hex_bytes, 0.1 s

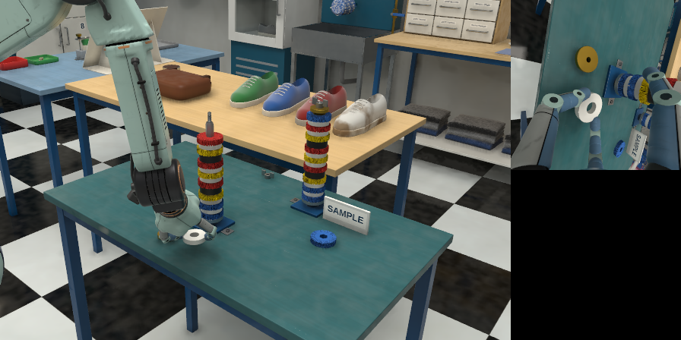R -135 562 942, 7 75 66, 74 -48 46, 82, tips 0 -18 148, 71 41 147, -42 22 147. Base. Camera 612, 1 41 91, 100 -2 0

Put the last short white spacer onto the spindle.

8958B07388008008008858008197E78008008007FF7F07F3800800800
